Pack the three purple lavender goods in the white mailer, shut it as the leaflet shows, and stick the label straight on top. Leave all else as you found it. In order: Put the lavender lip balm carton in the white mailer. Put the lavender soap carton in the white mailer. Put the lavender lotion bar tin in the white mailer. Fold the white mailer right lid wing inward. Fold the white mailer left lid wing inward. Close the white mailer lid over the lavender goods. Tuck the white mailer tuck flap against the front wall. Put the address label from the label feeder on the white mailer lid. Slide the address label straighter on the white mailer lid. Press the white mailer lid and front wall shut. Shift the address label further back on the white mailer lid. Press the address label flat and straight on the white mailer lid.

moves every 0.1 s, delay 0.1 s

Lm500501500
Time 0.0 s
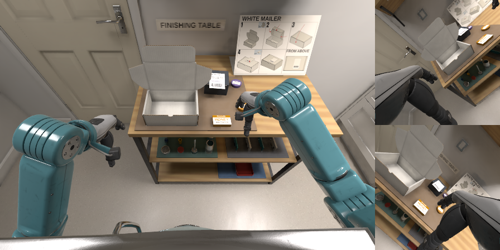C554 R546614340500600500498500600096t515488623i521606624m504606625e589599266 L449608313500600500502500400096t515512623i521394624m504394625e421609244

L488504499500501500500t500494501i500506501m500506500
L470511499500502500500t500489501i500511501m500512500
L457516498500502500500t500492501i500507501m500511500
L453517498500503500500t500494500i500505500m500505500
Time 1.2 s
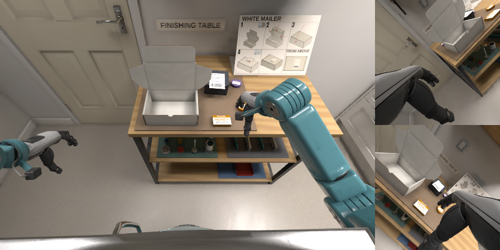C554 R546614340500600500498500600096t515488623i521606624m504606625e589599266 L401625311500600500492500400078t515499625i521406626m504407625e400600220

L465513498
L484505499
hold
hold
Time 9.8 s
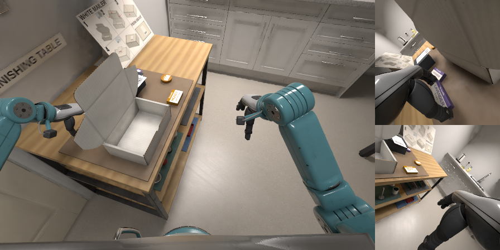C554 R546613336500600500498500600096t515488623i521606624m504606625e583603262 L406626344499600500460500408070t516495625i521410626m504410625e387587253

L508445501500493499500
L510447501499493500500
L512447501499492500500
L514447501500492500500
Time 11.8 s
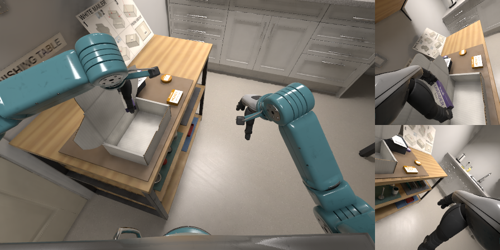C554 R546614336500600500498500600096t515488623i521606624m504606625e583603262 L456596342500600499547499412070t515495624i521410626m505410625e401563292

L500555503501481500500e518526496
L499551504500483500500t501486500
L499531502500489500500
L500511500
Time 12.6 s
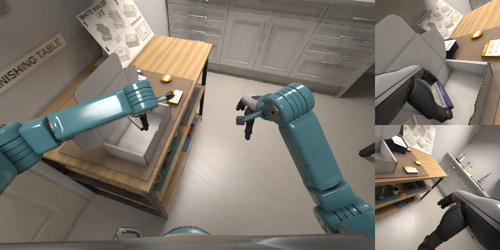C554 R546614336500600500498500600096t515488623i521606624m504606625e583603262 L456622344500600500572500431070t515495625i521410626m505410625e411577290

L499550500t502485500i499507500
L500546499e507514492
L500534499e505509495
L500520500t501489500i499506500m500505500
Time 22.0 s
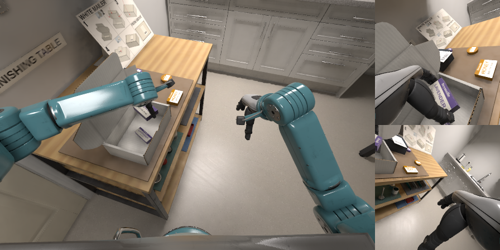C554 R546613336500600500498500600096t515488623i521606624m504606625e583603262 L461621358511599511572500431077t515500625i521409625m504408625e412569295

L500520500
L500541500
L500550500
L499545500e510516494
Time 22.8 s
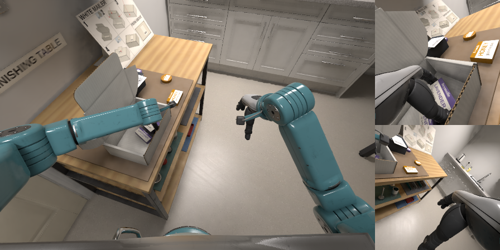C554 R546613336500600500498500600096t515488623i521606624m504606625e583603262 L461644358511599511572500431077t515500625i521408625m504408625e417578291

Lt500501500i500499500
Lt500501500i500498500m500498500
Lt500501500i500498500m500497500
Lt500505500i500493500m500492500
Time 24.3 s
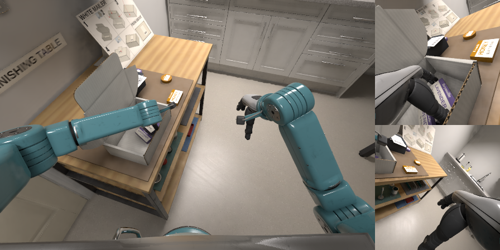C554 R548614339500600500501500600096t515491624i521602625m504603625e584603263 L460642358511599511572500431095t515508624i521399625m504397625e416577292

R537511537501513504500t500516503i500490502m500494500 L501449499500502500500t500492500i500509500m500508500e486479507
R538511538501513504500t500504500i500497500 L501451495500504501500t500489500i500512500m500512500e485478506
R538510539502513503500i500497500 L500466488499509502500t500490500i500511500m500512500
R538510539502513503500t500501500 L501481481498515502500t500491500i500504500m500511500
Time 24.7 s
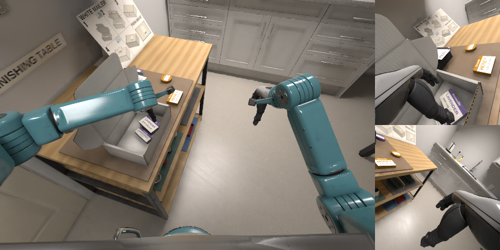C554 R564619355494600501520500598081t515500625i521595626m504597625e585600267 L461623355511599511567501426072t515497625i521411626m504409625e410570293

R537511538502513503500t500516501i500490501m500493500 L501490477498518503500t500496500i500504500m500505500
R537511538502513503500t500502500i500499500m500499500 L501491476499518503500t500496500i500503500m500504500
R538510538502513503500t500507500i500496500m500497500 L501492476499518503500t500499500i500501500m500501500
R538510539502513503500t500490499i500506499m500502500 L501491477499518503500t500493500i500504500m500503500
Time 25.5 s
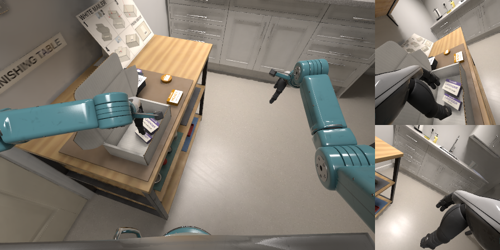C554 R593627384486599507551501586081t515499625i521595626m504595625e583587286 L461615336506600504524502403056t515489625i521418626m504417625e395564287

L501491476499518502500
L501491476498518503500
L501491477498518503500
L501492479499517503500
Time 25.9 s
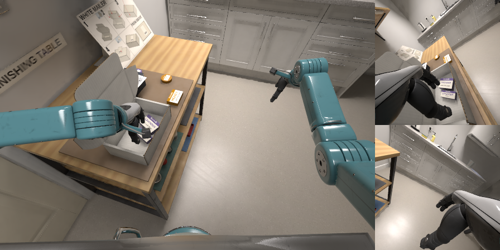C554 R593627385487599508552501585082t515499625i521595626m504595625e583585288 L462611326502600501498501400060t515491625i521416626m504416625e389561283

L501495486499510502500
hold
hold
L500501500
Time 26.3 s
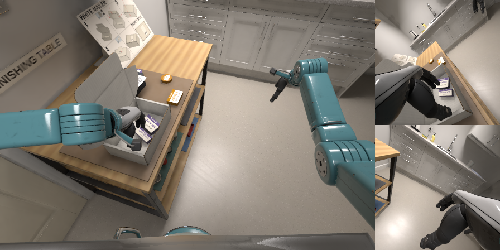C554 R593627385487599508552500585082t515499625i521595626m504595625e583585287 L462609321500600500485500401060t515491625i521416626m504416625e386559281

R501500500
B501497504
B502493511
B503488519
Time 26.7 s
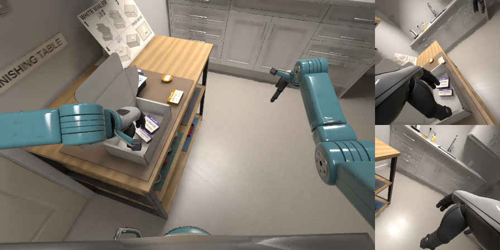C554 R594627385487599508552500585082t515498625i521595626m504595625e583585287 L462610321500600500485500401060t515491625i521416626m504416625e386559282

B505483527
B506479535
B508475542
B509470548
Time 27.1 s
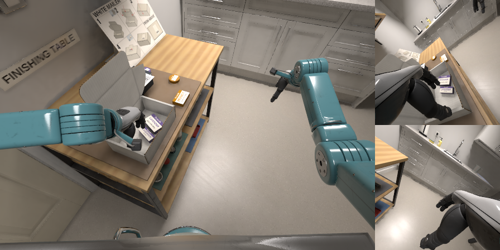C554 R594627385487599508552500585082t515498625i521595626m504595625e583585286 L462610321500600500486500401060t515491625i521416626m504416625e386559283

B511466554
L501500500500501500500 B512463560
B513461565
B514458570
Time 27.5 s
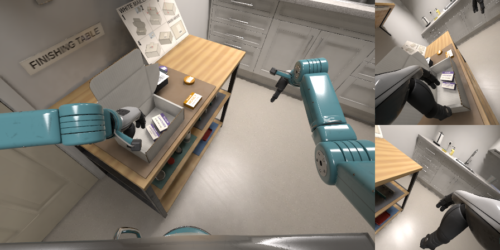C554 R594627385487599508552500585082t515498625i521595626m504595625e583585288 L462610321500600500485500401060t515491625i521416626m504416625e386559281

B515455574
B516453577
B517452579
L500500501 B518451581
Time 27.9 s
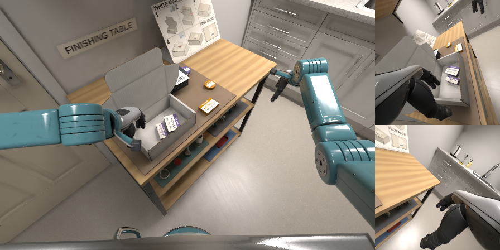C554 R593627385487599508552500585082t515498625i521595626m504595625e582585285 L462610321500600500485500401060t515491625i521416626m504416625e385559284

B518451582
B517450583
B517450582
B517451581
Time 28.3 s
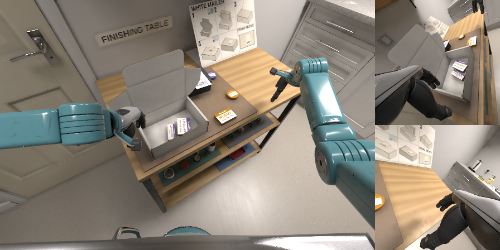C554 R593627385487599508552500585082t515498625i521595626m504595625e583585288 L462610321500600500485500401060t515491625i521416626m504416625e386559281

B517453578
B516455575
R499500500 B515457572
B514459568
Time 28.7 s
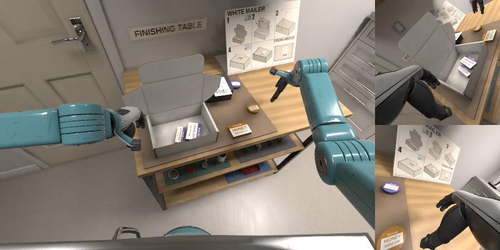C554 R593627385487599507552501585082t515498625i521595626m504595625e582585285 L462610321500600500485500401060t515491625i521416626m504416625e385559283

B512461563
B511465558
B510469552
B509472545
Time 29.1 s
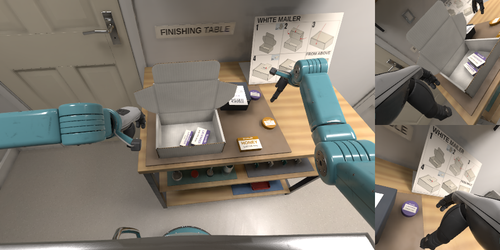C554 R593627385487599508552501585082t515498625i521595626m504595625e582585286 L462610321500600500485500401060t515491625i521416626m504416625e385559283

B507476538
B506481531
B504486524
B503491516
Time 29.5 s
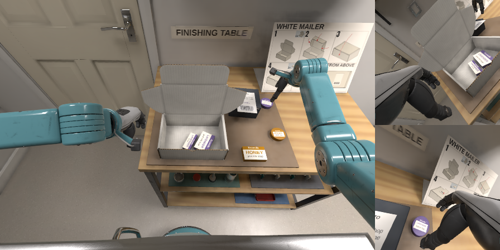C554 R593627385487599508552500585082t515498625i521595626m504595625e582585287 L462610321500600500485500401060t515491625i521416626m504416625e385559282

B501495508
hold
hold
hold
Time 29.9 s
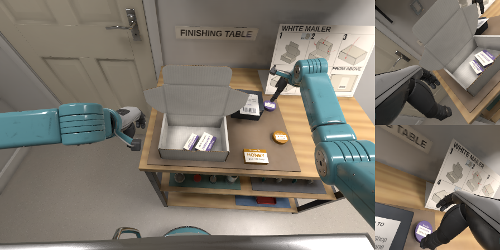C554 R593627385487599508552500585082t515498625i521595626m504595625e583585288 L462610321500600500485500401060t515491625i521416626m504416625e386559281

hold
hold
R500503500
R500515499t500504500i500496500m500495500
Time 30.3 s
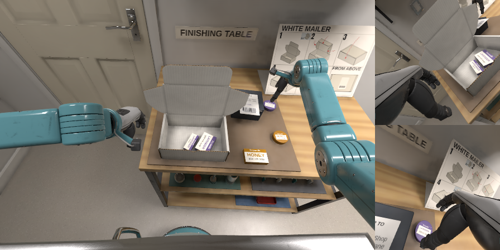C554 R593628385487599508552500585082t515498625i521595626m504595625e583585288 L462610321500600500485500401060t515491625i521416626m504416625e386559281

R500529497
R501536497t500504500i500496500
R501535497501501500500t500501500i500499500m500499500
R500527498t500507500i500496500m500498500
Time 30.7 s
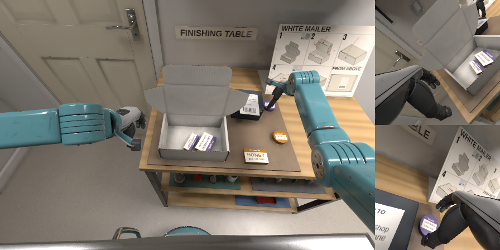C554 R594641384487599508553500585073t515503625i521591626m504591625e581587287 L462610321500600500485500401060t515491625i521416626m504416625e386559281

R500517499t500503500m500495500
R500507500t500508500i500492500m500490500
Rt500510500i500489500m500488500
R500501500t500510500i500489500m500489500
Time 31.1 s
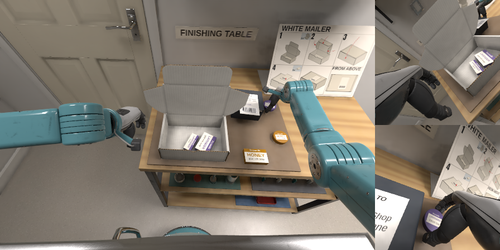C554 R594646384487599508553500585060t515509625i521585626m504583625e580587287 L462610321500600500485500401060t515491625i521416626m504416625e386559281

Rt500508500i500496500m500495500
Rt500502499m500499499
Rt500509499i500495499m500498499
Rt501515498i500491499m500495499
Rm500495499
R500491499t501517498i499489499m500493499 L498499506499500496500t500496500i500505500m500505500
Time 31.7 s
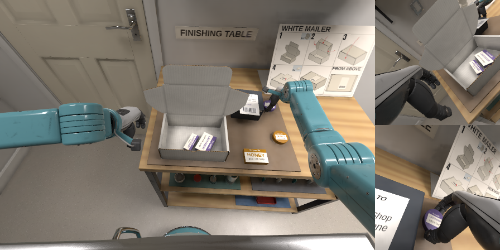C554 R594646384487599509553500585051t515513624i521579625m504579625e580587287 L462610321500600500485500401060t515491625i521416626m504416625e386559281

R500475497m500492499 L493496516499499489500t500490500i500511500m500511500
R499462488500499500500 L489493524498498483500t500489500i500512500m500512500
R495460472500497501500 L488492526498498481500t500491500i500505500m500505500
R490466460500497501500 L489492526499498481500t500496500i500503500m500503500
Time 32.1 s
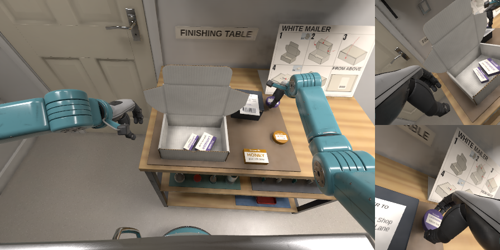C554 R593633378486599509551500586050t516513624i521579626m504578626e584592280 L459607329521598497487500401039t515480625i521427626m504427625e380556274

R483471456500497500500 L489492526499498481500t500500499i500502500m500501500
R476475456499497500500 L489493526498498481500t500496499i500505499m500503500
R470479457499496500500 L489494526498498481500t500499500i500501500m500501500
R465483459499496501500 L489494526499498481500t500496500i500502500
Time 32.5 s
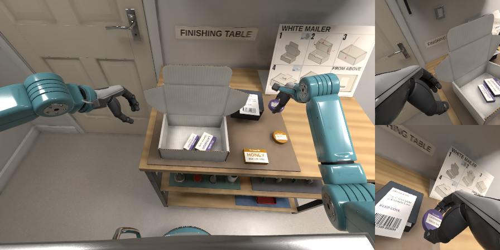C554 R585623362486599509548499588050t516513624i521579626m504578626e587598269 L456604339544590495489500401033t515478624i521430625m504429625e377555270

R461486461499496501500 L489493526499498481500t500501500i500498500
R457488464499496500500e492510483 L489494527498498481500t500501500
R454491467499496500500e489509487 L490494527498498481500t500501500
R451495472499495501500 L490494527498498481500
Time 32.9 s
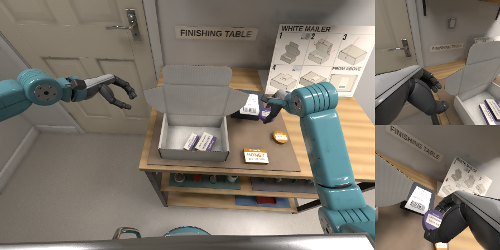C554 R568617346486599508543499590050t516513624i521579626m504578626e584604259 L453601350567574495492500400034t515478624i521429625m504429625e376555270

R448497476499494501500 L490495526499498482500
R446498480499494500500 L492496520499498485500e509515505
R445500484499494500500 L496498509
R444501488500493500500e485500509
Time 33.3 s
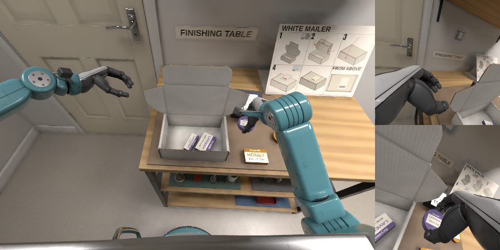C554 R546616336486599506536500593050t516513624i521579626m504578626e576607256 L449598360582557495494500400034t515478624i521428625m504429625e380561272

R444502492500492500500e493496517
R444504496500492501500e496492524 L501500500
R443505500499491501500e494488530
R444506504500490501500e492485534
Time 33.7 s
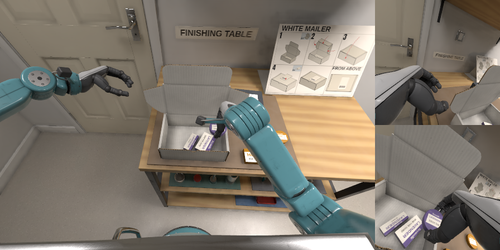C554 R522617333485599504526500597050t516513624i521579626m504578626e571606262 L450598360582557495494500400034t515478624i521428625m504429625e380561272

R445507507500490501500e485485531
R445508510500490501500e474488524
R445508513500490501500
R457506511500492501500t499517497
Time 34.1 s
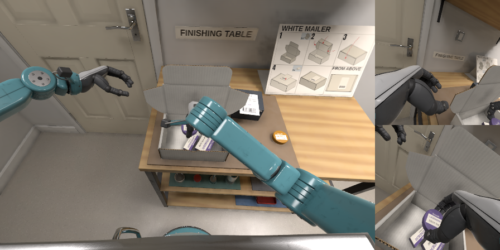C554 R496620337485599502510500600050t516513624i521579626m504578626e560600277 L450598360582557495494500400034t515478624i521428625m504429625e380561272

R479502506
R495500502
R501500501500499500500
hold
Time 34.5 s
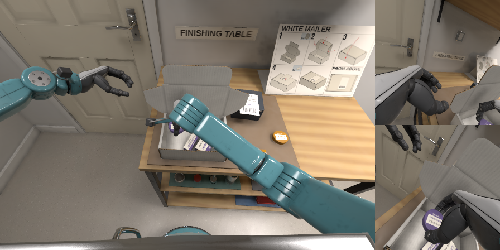C554 R490621338484599501506500600050t514513624i521579626m504578626e556599278 L450598360582557495494500400034t515478624i521428625m504429625e380561272

hold
R500521500t501517498
R500541499
R500550499
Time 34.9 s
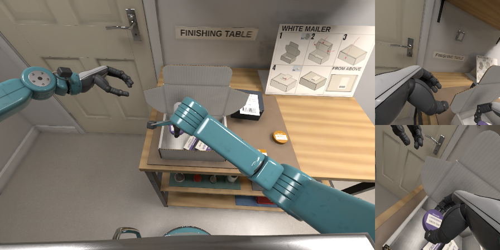C554 R491627338485599501506500600050t514513624i521579626m504578626e557599277 L450598360582557495494500400034t515478624i521428625m504429625e380561272

R500546500
R500534500e503504493
R500520499t501513499i500492499m501495499
R501508500t500504500i500497500m500498500
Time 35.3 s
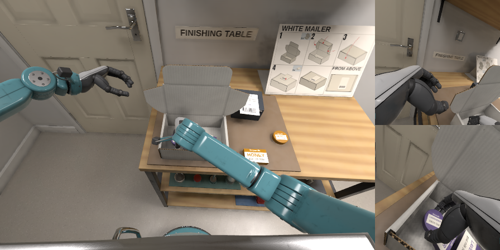C554 R491644338484599501506500600050t514513624i521579626m504578626e558602272 L450598360582557495494500400034t515478624i521428625m504429625e380561272

Rt500499500i500501500m500501500
Rt500499500i500502500m500502500
R500500500t500499500i500502500m500502500
Rt500498500i500503500m500503500
Rt500495500i500506500m500507500
Rt501494500i500507500m500510500
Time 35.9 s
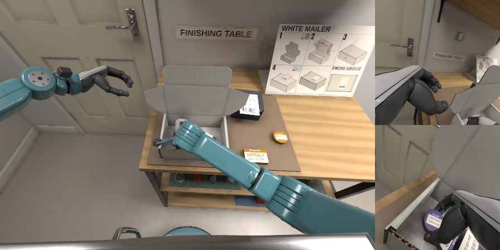C554 R491645338484599501506500600057t514509624i521582626m504581626e558603272 L450598360582557495494500400034t515478624i521428625m504429625e380561272

Rt501496500m500510499
Rt501499500m500507499
Rm500501500
Rm500497500
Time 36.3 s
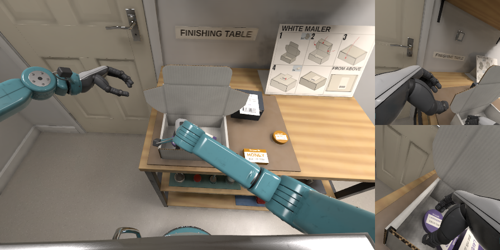C554 R491645338484599501506500600069t515505624i521588626m504591625e558603272 L450598360582557495494500400034t515478624i521428625m504429625e380562272

hold
hold
R500478500 L506502500500505500500t500498500i500501500
R500457500 L512504500500510499500t500494499i500503499m500502499
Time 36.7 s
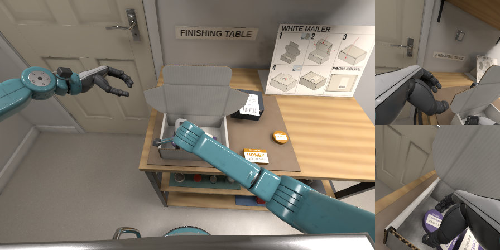C554 R491645338484599501506500600068t515505624i521588626m504589625e558603272 L450598360582557495494500400034t515478624i521428625m504429625e380561272

R503448500500500501500 L515505500500512499500t500499500i500501500m500501500
R508452498500499502500e508493511 L514505500500511500500t500501500
R525464494500498506500 L509503500
R542478490499498510500 L503501500500502500500
